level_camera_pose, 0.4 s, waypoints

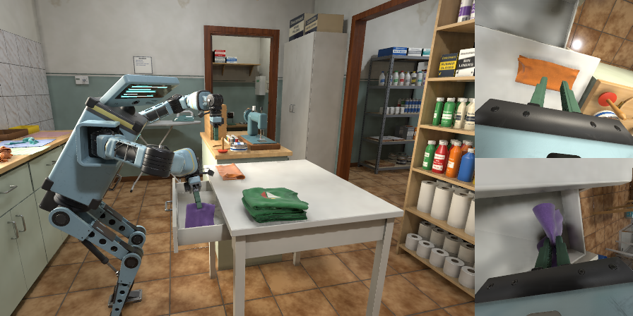R -163 492 1081, 26 83 -50, 20 -55 -81, 10. L -120 263 1495, 1 100 -1, -25 1 97, 27. Base. Camera 1291, 0 25 97, 100 -1 0
R459623520526583450520445419010 L470566624501600499475501597027 B500500500

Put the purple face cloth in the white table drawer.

R456626532528581448519443420007
